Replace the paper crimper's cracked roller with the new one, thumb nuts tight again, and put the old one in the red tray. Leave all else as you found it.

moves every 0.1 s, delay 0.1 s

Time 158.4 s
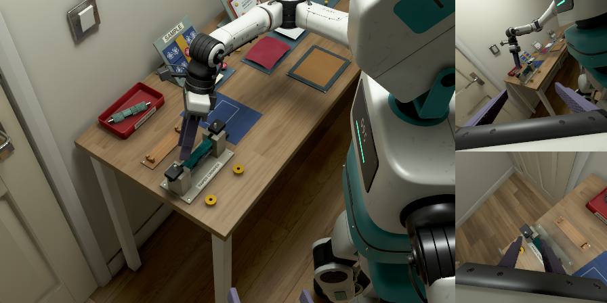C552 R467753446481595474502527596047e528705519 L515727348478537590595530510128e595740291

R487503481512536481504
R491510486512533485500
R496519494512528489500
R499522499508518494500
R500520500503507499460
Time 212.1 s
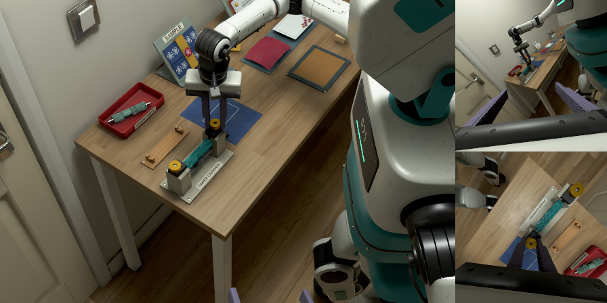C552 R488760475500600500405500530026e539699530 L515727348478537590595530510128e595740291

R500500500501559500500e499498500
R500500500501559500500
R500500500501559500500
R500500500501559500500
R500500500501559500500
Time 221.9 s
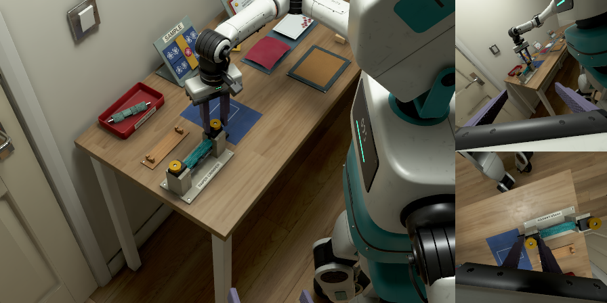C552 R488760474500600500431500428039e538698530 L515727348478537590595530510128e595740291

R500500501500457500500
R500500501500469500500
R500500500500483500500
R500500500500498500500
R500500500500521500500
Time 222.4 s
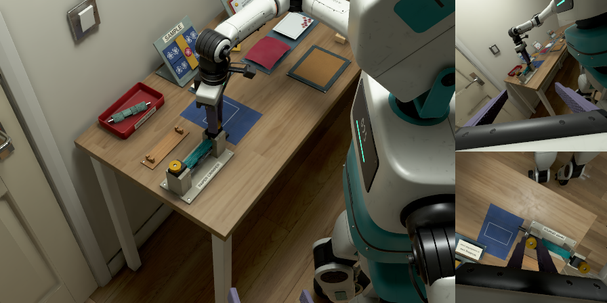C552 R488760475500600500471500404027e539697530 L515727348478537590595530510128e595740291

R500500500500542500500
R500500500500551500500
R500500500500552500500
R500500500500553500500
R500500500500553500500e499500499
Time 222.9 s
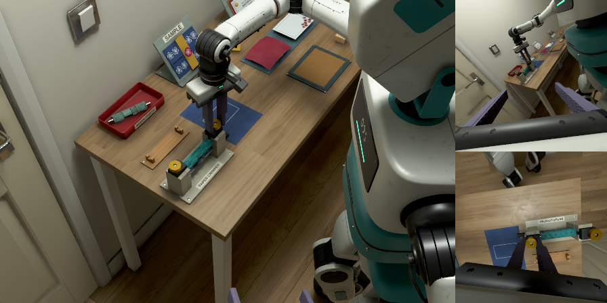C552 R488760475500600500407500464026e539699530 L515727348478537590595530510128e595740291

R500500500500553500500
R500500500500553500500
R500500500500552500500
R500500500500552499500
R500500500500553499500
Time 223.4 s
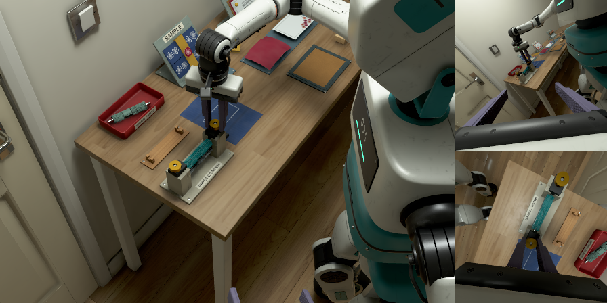C552 R488760475500600500414500550026e539700530 L515727348478537590595530510128e595740291

R500500500500553500500e499500499
R500500500500553500500
R500500500500553500500
R500500500500552500500
R500500500500552500500
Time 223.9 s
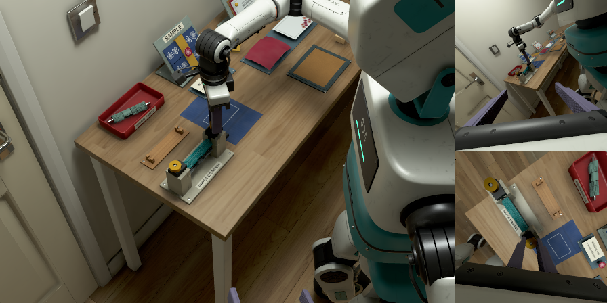C552 R488760475500600500496500600026e539700530 L515727348478537590595530510128e595740291

R500500500500553500500e499500499
R500500500500550500500
R500500500500532500500
hold
hold
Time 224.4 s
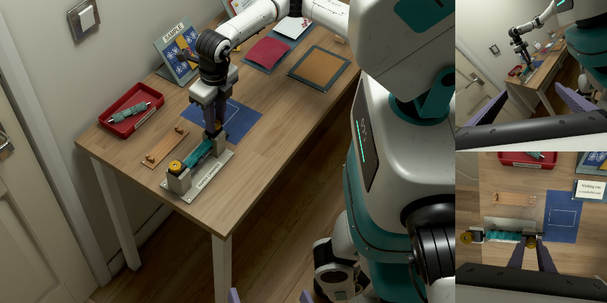C552 R488760475500600500565500576027e539701530 L515727348478537590595530510128e595740291

hold
R500500500500503500517
hold
R500500500500502500500
hold
hold
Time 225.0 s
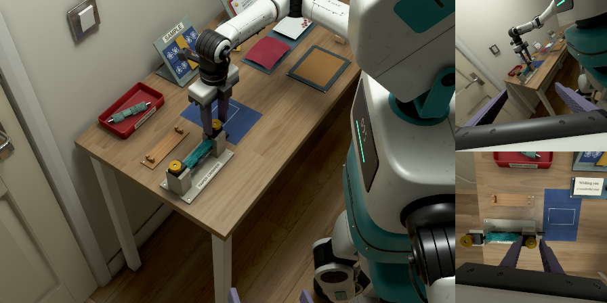C552 R488760475500600500567500574044e539701530 L515727348478537590595530510128e595740291

hold
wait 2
R500493500
R500484500500500500521
R500472499503500504500
R503463497506500508540
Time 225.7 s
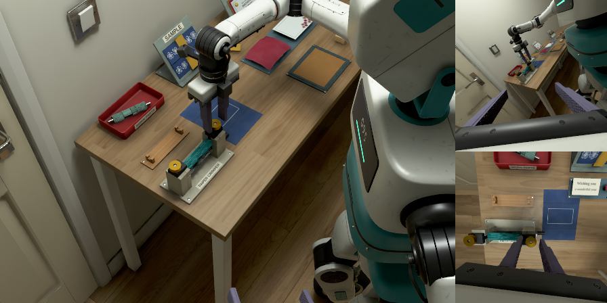C552 R488754475497600502567500574044e538699530 L515727348478537590595530510128e595740291

R510462493508500511540e496482500
R516468488508500511540e494476498
R516479489506500508540e495476498
R513490492504500504519e496484498
R507497496e499492499
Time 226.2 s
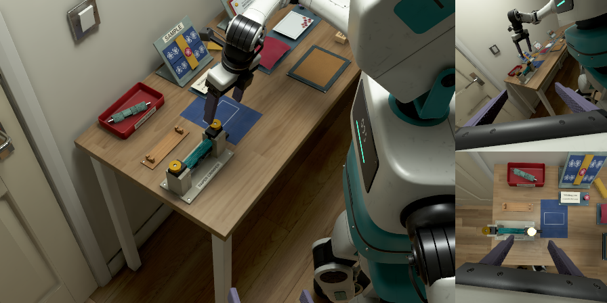C552 R494739470481597513567503574099e536688529 L515727348478537590595530510128e594740291

R502500499500500500500
hold
R500500500
hold
hold
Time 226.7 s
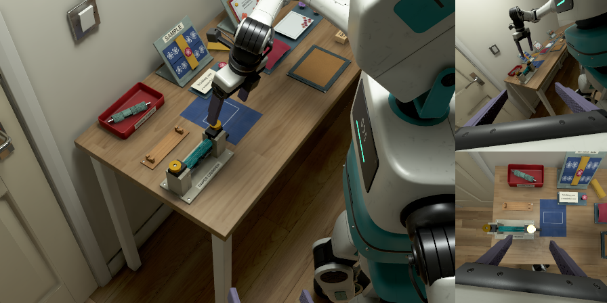C552 R496739469481597514567503574099e536687529 L515727348478537590595530510128e595740291

hold
hold
hold
hold
hold
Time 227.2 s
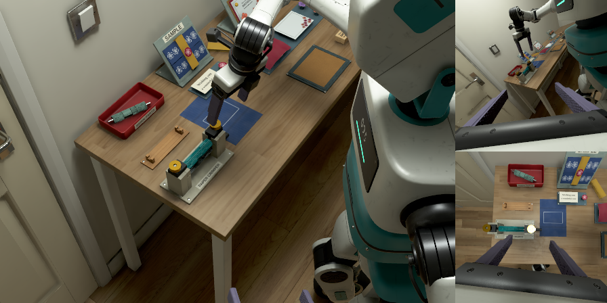C552 R496739469481597514567503574099e536687529 L515727348478537590595530510128e595740291

done
